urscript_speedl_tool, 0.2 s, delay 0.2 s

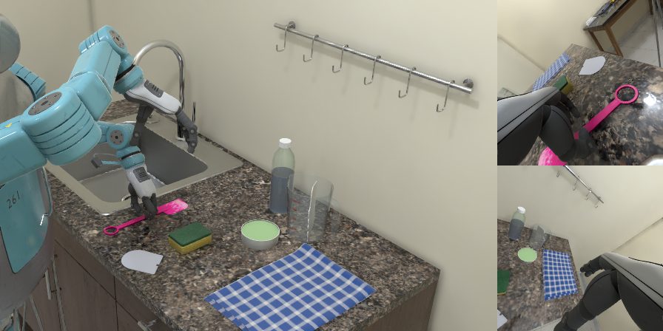R -152 575 1168, 0 100 0, 100 0 -7, 96, tips 15 -12 123, 21 106 124, 4 106 125. L -247 939 1456, 0 100 1, -67 -1 74, 13, tips 17 -27 106, 17 -67 107, 6 -43 75. Camera 950, 2 47 88, 100 -4 0

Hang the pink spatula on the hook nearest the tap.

speedl(in_tool([0.000, 0.000, 0.000, 0.00, 0.00, 0.00]), a=5) # right
rq_move(0) # right
set_thumb([0.000, 0.000, 0.000]) # right
set_index([0.000, 0.000, 0.000]) # right
set_middle([0.000, 0.000, 0.000]) # right
speedl(in_tool([0.001, 0.002, -0.001, 0.00, 0.00, 0.00]), a=5) # left
rq_move(219) # left
set_thumb([0.000, 0.000, 0.000]) # left
set_index([0.000, 0.000, 0.000]) # left
set_middle([0.000, 0.000, 0.000]) # left
